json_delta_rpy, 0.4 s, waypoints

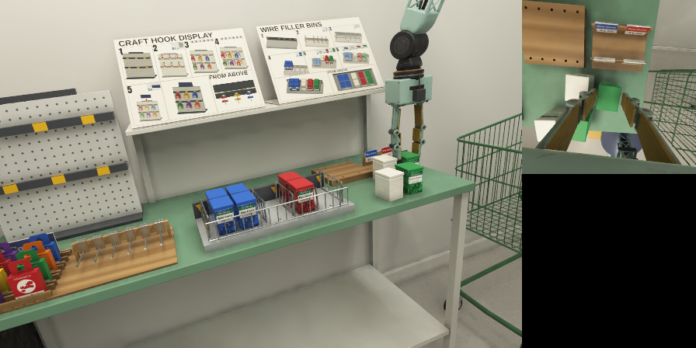R 675 208 99, 0 0 -100, -6 -100 0, 65. Base. Camera -180 981 425, 91 -26 -32, -31 -94 -12

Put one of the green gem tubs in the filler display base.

{"arm": {"position": {"x": -0.1, "y": 0.0, "z": 0.0}, "rotation": {"roll": 0.1, "pitch": -0.2, "yaw": -0.7}, "grip": 0.24}, "base": {"forward": -0.2, "left": 0.1, "turn_left": 0.0}}
